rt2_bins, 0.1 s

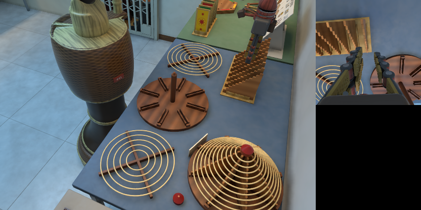R 640 371 243, -2 0 -100, 37 -93 -1, 24. Base. Camera 987 -455 825, -50 46 -73, 67 74 0

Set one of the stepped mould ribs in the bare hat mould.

0 131 132 120 129 129 131 208 128 128 128
